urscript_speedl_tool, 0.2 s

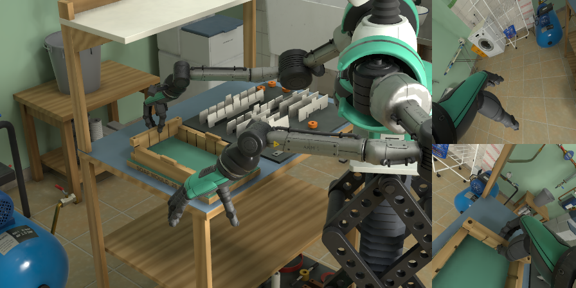R -213 935 1897, -2 100 -3, -74 1 67, 15, tips 15 32 124, 24 62 125, 6 62 125, -10 43 56, -22 42 51. L -44 764 1135, 0 100 0, 98 0 -22, 96, tips 15 12 123, 21 -106 124, 4 -106 125, -13 -107 122, -28 -104 102. Base. Camera 1833, -1 47 88, 100 3 0

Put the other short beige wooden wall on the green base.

speedl(in_tool([0.013, 0.010, 0.003, 0.00, 0.00, 0.00]), a=5) # right
rq_move(254) # right
set_thumb([0.000, 0.000, 0.000]) # right
set_index([0.000, 0.000, 0.000]) # right
set_middle([0.000, 0.000, 0.000]) # right
set_ring([0.000, 0.000, 0.000]) # right
set_little([0.000, 0.000, 0.000]) # right
speedl(in_tool([0.000, 0.000, 0.000, 0.00, 0.00, 0.00]), a=5) # left
rq_move(0) # left
set_thumb([0.000, 0.000, 0.000]) # left
set_index([0.000, 0.000, 0.000]) # left
set_middle([0.000, 0.000, 0.000]) # left
set_ring([0.000, 0.000, 0.000]) # left
set_little([0.000, 0.000, 0.000]) # left
set_base([0.000, 0.000, 0.00])
